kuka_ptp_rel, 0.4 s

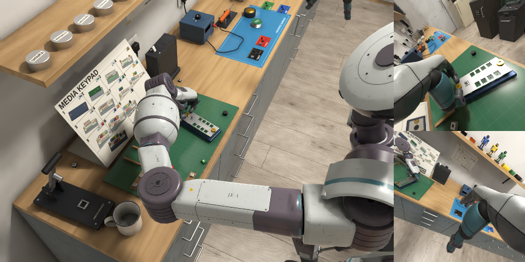R joints 102 132 -47 130 112 -70 12, 327 -562 405, 0 0 -100, 100 -9 0, 119, tips 21 -14 152, 30 130 154, 6 130 155. L joints 106 17 -88 80 106 -60 -48, 712 -167 39, 0 1 -100, 23 97 1, 8, tips 24 -38 134, 26 -78 135, 9 -54 92. Torso joints 439. Camera 262 696 1097, 27 -58 -77, -90 -43 1

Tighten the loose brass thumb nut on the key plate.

L: PTP_REL {A1 -0.05, A2 -0.15, A3 0.13, A4 -0.39, A5 0.23, A6 -0.41, A7 -0.68}
L: GRIP(5.2)
L: SET_index({index_x 1.1, index_y 6.2, index_z 0.0})
